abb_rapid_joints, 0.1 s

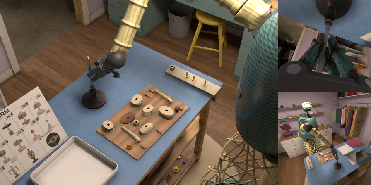R joints 115 30 24 106 44 48 -50, 811 -320 192, 59 -29 -75, 45 89 1, 11. Torso joints 824. Base. Camera 445 940 1400, 8 -69 -72, -100 -9 -2
MoveAbsJ [115.1,29.7,24.0,106.0,44.4,47.9,-50.4], vmax, fine, tool0;
g_MoveTo 11.3;
Set_torso [824.5];
Set_base [0.0,0.0,0.0];

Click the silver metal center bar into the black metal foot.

MoveAbsJ [114.4,30.0,24.5,105.8,43.8,48.4,-50.4], vmax, fine, tool0;
g_MoveTo 0.3;
